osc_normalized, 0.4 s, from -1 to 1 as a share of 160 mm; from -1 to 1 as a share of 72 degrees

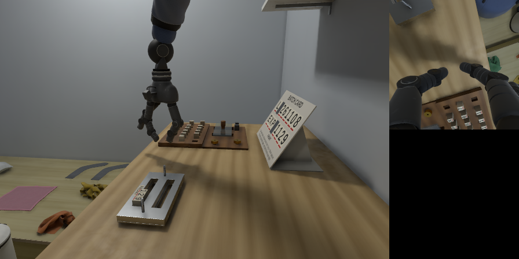R 445 -599 884, -1 1 -100, 37 93 1, 71, tips 0 -24 177, 15 21 178, -15 118 160. Base. Camera -298 -849 1122, 94 19 -27, 19 -98 -1

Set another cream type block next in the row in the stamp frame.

[0.572, 0.083, -0.004, -0.004, 0.001, 0.007, 0.06, 0.000, 0.000, 0.000, 0.000, 0.000, 0.000, 0.000, 0.000, 0.000, 0.000, 0.000, 0.000]
